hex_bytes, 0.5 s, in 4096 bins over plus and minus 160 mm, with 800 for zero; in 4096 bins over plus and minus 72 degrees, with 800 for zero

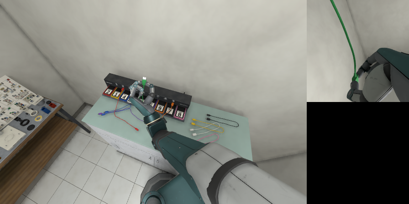R -39 321 328, 18 -50 85, -98 0 21, 5, tips 18 31 108, 18 57 109, 6 46 62. Base. Head 60 55. Camera 784, 0 82 57, 100 0 0

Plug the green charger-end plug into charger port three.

B10CA181F7568E3845FFF8168647AF80D7BB7C8800800800800800800800800
